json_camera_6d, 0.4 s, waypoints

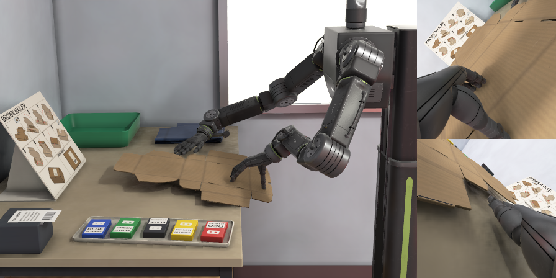R -59 85 2273, -20 98 -6, -56 -16 -81, 25, tips 47 87 63, 22 122 80, 4 127 88, -15 122 82, -34 103 71. L 129 139 1931, -22 94 25, 95 26 -16, 81, tips 13 11 103, 18 -89 104, 3 -90 105, -11 -90 102, -24 -88 86. Base. Camera 1425, -2 -97 -25
{"right": {"position": [-0.059, 0.085, 2.273], "rotation": [0.805, 0.128, -0.579, -0.559, -0.165, -0.813], "gripper": 0.025, "thumb": [0.047, 0.087, 0.063], "index": [0.022, 0.122, 0.080], "middle": [0.004, 0.127, 0.088], "ring": [-0.015, 0.122, 0.082], "little": [-0.034, 0.103, 0.071]}, "left": {"position": [0.129, 0.139, 1.931], "rotation": [0.217, -0.204, 0.955, 0.952, 0.262, -0.161], "gripper": 0.081, "thumb": [0.013, 0.011, 0.103], "index": [0.018, -0.089, 0.104], "middle": [0.003, -0.090, 0.105], "ring": [-0.011, -0.090, 0.102], "little": [-0.024, -0.088, 0.086]}, "base": [0.000, 0.000, 0.000]}

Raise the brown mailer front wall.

{"right": {"position": [-0.059, 0.086, 2.273], "rotation": [0.805, 0.128, -0.580, -0.559, -0.164, -0.813], "gripper": 0.025, "thumb": [0.047, 0.087, 0.063], "index": [0.023, 0.122, 0.080], "middle": [0.003, 0.129, 0.085], "ring": [-0.015, 0.121, 0.082], "little": [-0.034, 0.103, 0.072]}, "left": {"position": [0.130, 0.146, 1.932], "rotation": [0.212, -0.186, 0.959, 0.923, 0.362, -0.133], "gripper": 0.081, "thumb": [0.012, 0.010, 0.103], "index": [0.018, -0.090, 0.105], "middle": [0.003, -0.089, 0.105], "ring": [-0.011, -0.090, 0.102], "little": [-0.024, -0.088, 0.086]}, "base": [0.000, 0.000, 0.000]}
